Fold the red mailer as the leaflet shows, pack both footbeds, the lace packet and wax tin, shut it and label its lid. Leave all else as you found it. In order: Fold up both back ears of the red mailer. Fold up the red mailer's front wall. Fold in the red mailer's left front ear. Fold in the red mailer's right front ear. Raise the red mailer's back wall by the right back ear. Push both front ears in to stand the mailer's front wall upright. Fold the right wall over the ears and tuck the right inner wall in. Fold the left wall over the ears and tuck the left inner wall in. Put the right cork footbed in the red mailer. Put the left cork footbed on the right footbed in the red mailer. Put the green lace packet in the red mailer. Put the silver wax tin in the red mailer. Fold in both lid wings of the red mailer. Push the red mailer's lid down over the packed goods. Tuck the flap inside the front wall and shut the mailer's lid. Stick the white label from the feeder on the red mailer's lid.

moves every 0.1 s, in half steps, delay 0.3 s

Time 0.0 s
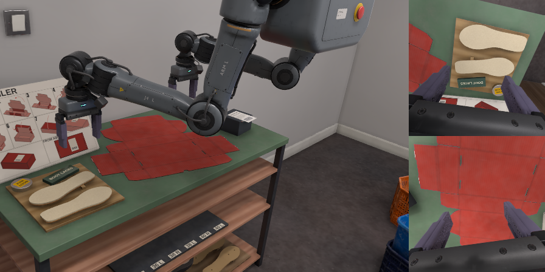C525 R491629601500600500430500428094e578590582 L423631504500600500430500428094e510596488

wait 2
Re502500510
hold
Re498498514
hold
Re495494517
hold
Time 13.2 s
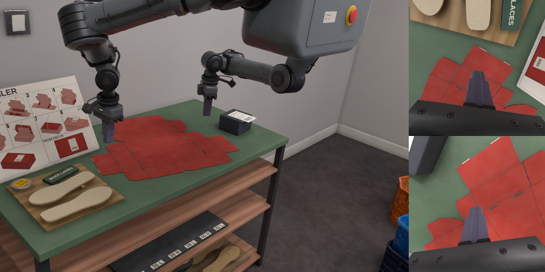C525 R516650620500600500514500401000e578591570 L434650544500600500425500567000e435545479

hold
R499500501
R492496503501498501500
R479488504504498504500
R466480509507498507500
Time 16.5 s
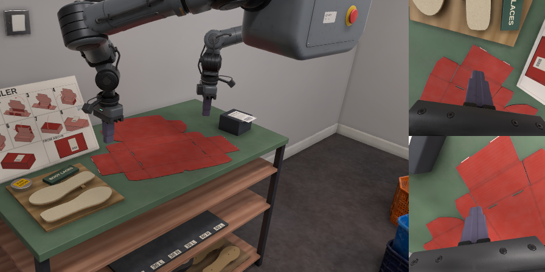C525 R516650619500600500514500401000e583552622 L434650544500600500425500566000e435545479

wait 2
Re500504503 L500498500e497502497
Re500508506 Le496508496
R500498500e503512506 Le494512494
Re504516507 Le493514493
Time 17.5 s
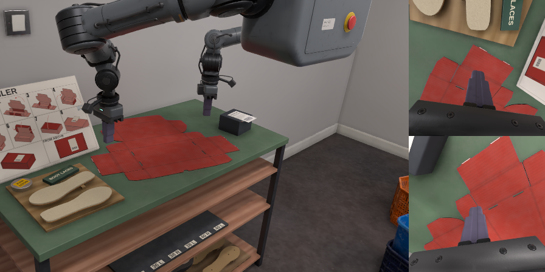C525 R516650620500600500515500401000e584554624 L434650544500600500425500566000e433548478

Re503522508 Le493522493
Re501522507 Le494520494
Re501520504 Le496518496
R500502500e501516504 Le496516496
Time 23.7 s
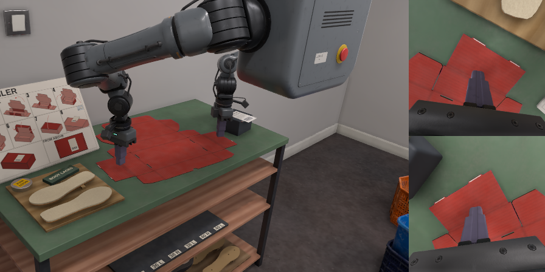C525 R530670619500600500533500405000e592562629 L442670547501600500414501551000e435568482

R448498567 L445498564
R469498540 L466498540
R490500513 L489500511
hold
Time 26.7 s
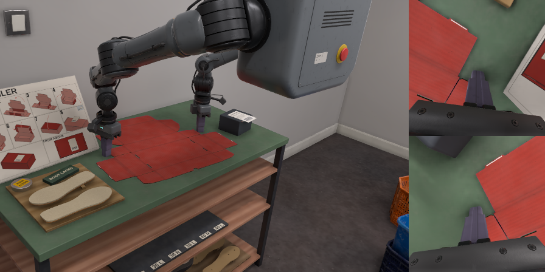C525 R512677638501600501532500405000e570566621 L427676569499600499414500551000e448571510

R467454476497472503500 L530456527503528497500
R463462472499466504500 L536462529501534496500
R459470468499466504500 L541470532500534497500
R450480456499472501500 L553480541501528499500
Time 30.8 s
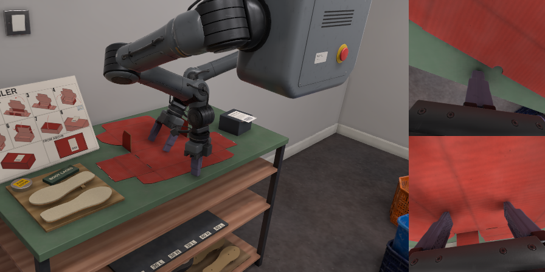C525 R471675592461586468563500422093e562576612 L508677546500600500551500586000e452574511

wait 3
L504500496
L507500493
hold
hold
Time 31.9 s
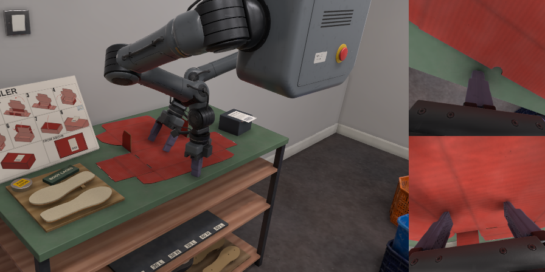C525 R471675592460586468563500422093e563576612 L508677546500600500551500586000e452575511

L490500510
L492500509
L492498509503500503500
L492492511509498506500
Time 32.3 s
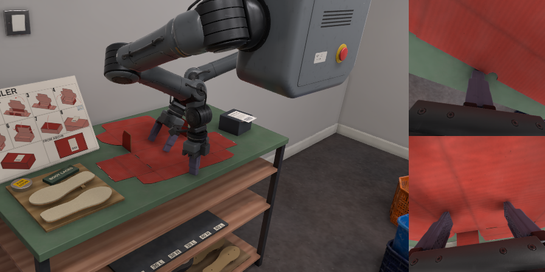C525 R471675592460586468563500422093e563576612 L506677549501600499551500586000e452574512

L489482514514498511500
L486472517521498518500
L480464523527498521500
L473450533523500514500
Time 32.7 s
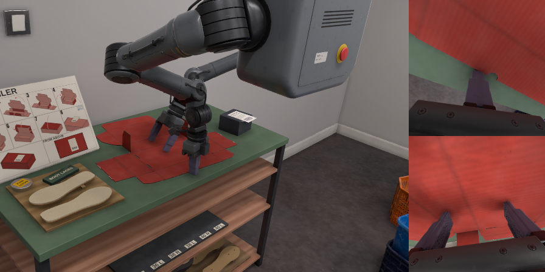C525 R471675592460586468563500422093e563576612 L506676549500600500552500586000e452574512

L469446537513500501500
L466458540511500491500
L461474548513500487500
L459496550513500484500e467480462
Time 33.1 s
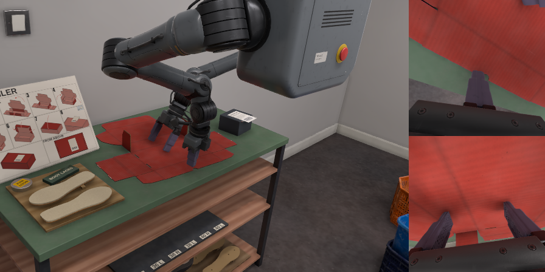C525 R471675593460586468563500422093e564576613 L503668554489598516552492585000e449570512

L461514548513500484500
L469526537508500489500
L480528526506500494500
L492520511503500497500
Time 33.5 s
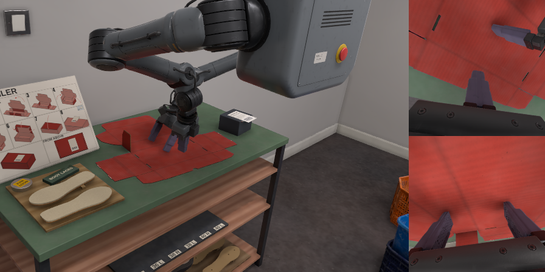C525 R471675593460586468563500422093e564576613 L494662565497597524550480584000e442564505

hold
hold
hold
hold
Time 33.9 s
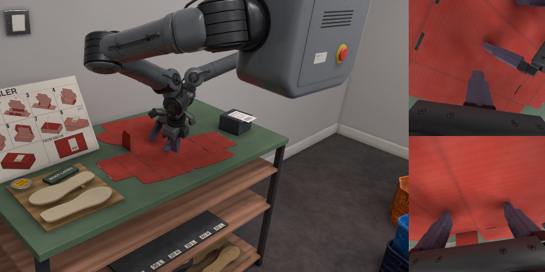C525 R471675593460586468563500422093e564576613 L488667571502596529549474583000e441566502

L517488480494500500500
L532478462487502501500
L546490442482502502500
L560510425475502503500
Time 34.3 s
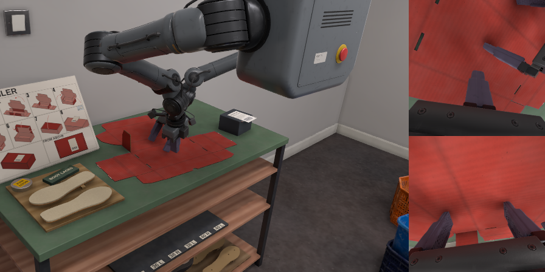C525 R471675593460586468563500422093e564576613 L488667571502596528549474583000e441566502

L566518416472502503500
L562520423473502502500e537520539
L546530442479500502500
L527538467487500501500
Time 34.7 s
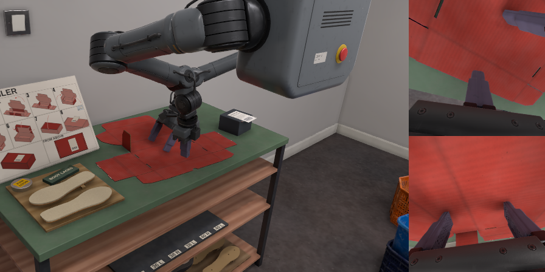C525 R471675593460586468563500422093e564576613 L500666557501599513551488585000e444566506

L511542483
L504538493
L501524496
hold
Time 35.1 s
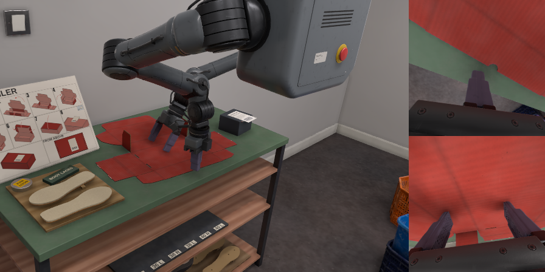C525 R471675593460586468563500422093e563576613 L508673547500600500551500586000e450571512

L501500499
hold
hold
hold
L496500504
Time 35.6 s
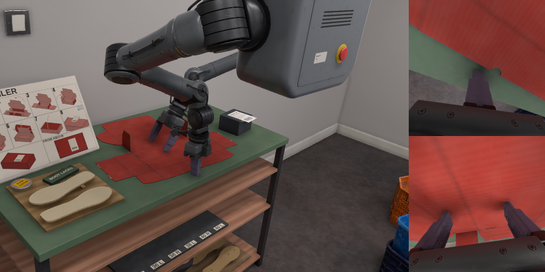C525 R471675593460586468563500422093e564576613 L508677547500600500551500586000e452574512

L489500511
L489500514
L492502509
L492500509
L492500509
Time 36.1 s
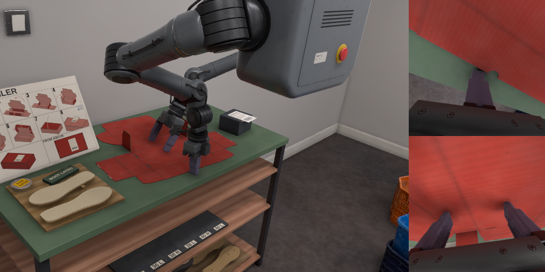C525 R471675593460586468563500422093e564576613 L506677549500600500551500586000e452574512

L490492510507498507500
L489484514514498511500
L486474517521500518500
L482464521527500521500
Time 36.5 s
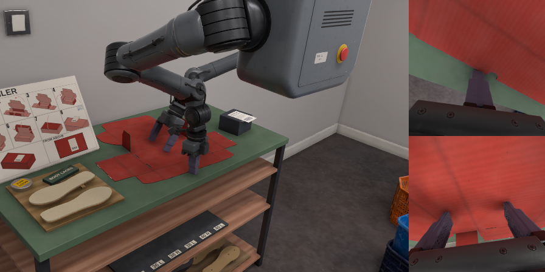C525 R471675593460586468563500422093e563576613 L506677549501600499552500586000e452573512

L486456517520500511500
L478450526511498500500
L465458541508498491500e465460479
L461474548511500486500e462468465
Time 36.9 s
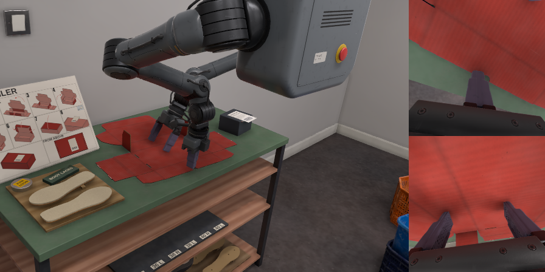C525 R471675593460586468563500422093e564576613 L503671553490599513552494585000e451571513

L458496551513500484500e466484458
L462516547513500484500
L471526538508502489500
L480528526506502494500
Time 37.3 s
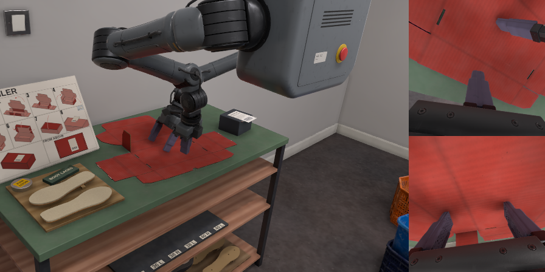C525 R471675593460586468563500422093e564576613 L496662562494597522550484585000e444564508

L492520511503500497500
L499508499
L501502496
hold
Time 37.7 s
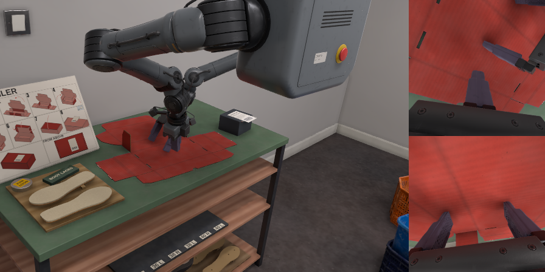C525 R471675593460586468563500422093e564576613 L488666572502596529549474583000e441565503

hold
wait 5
L517490480494500500500
L532478459489500500500
L548490440482502502500
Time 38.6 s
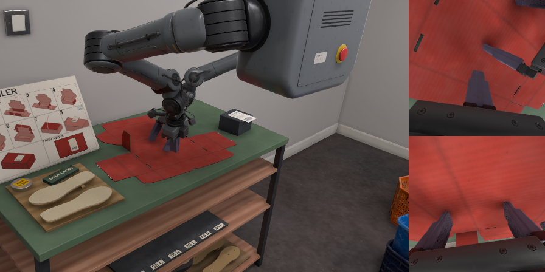C525 R471675593460586468563500422093e564576613 L488667572503596529549474583000e441565502

L560510425475502503500e524510535
L567520418472502503500e534518542
L563520422472502503500e536522538
L548528440479502502500e533526527
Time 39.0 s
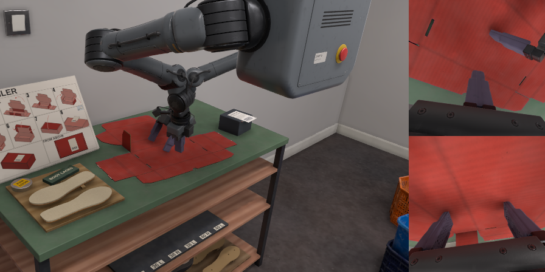C525 R471675593460586468563500422093e564576613 L494665564502598521550481585000e442565504

L528538463487500501500e526528514
L511542483e516524504
L504540493
L500524497
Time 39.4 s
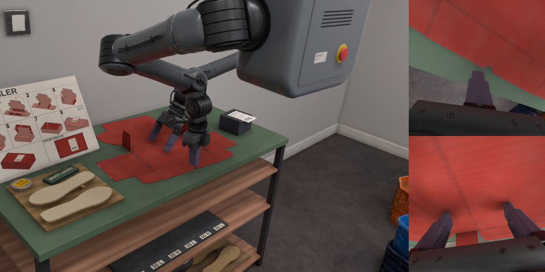C525 R471675593460586468563500422093e563576612 L507670549501600502551498586000e449569512

hold
hold
hold
hold
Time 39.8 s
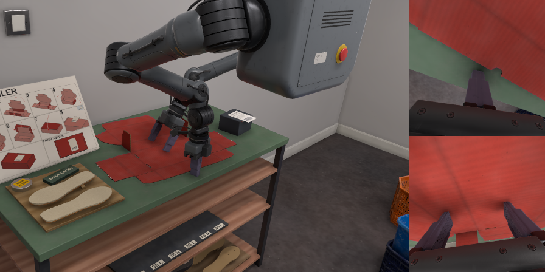C525 R471675593460586468563500422093e564576613 L508677547500600500551500586000e452574512

hold
L503500497
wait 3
L496500504
L489500511
L489500514
L490502510
L490500510
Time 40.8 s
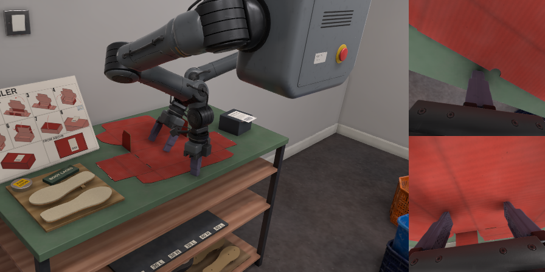C525 R471675593460586468563500422093e564576613 L507677548500600500551500586000e452574512

L490498510503500503500
L489492511509500506500
L489482514514498511500
L485472518521498518500
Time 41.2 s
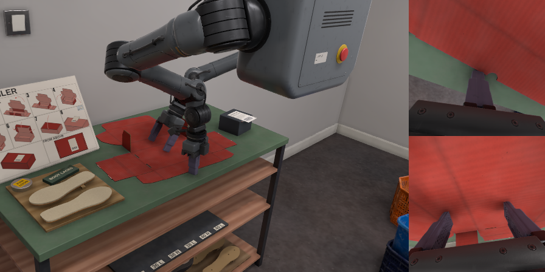C525 R471675593460586468563500422093e563576613 L506677549501600499551501586000e452573513

L480464523527500521500
R511524491 L472450534523498514500
L469446537514498503500
L465458538511500491500
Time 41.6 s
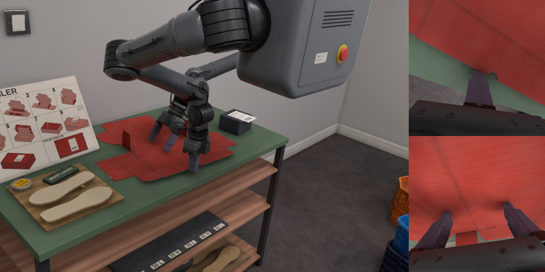C525 R471675593460586468562500422093e563576613 L506674550495600506552497586000e451572513

L461476545511500486500e462470462
L458496551513500484500e470482462
L462514550513500484500e479496465
L469526537510500490500
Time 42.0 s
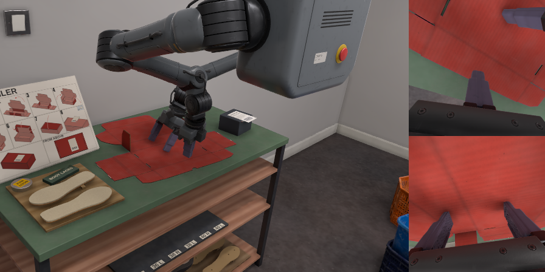C525 R471675593460586468562500422093e564577613 L498663559492598520551487585000e446565510

L479530524506500494500
L490520510503500497500
hold
hold
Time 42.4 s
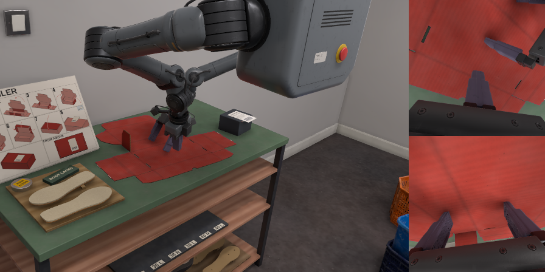C525 R471675593460586468562500422093e564576613 L489665570501596528549475583000e441563504

hold
hold
hold
hold
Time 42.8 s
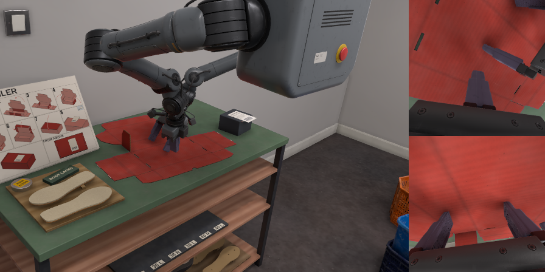C525 R471675593460586468562500422093e564576613 L488667572502596529549474583000e441564503

L504504496
hold
L503502494
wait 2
L521494473492502500500
L542490446483502500500
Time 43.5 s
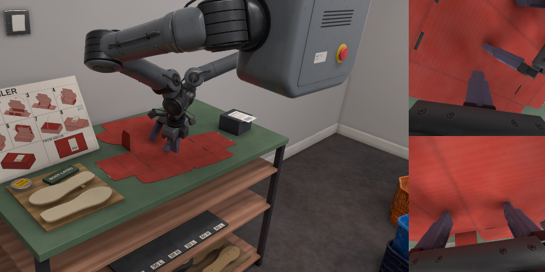C525 R471675593460586468562500422093e564576613 L488668572502596529549474583000e441565503

L556498432477502503500
L560510425475502503500
L563514422472502503500e531516539
L558516425473502502500e534516539
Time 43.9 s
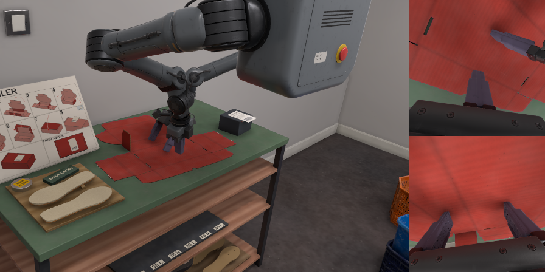C525 R471675593460586468562500422093e564576613 L494666565502598521550481585000e442564504

L538524450482502502500
L518534476
L506540491497500500500
L500538497
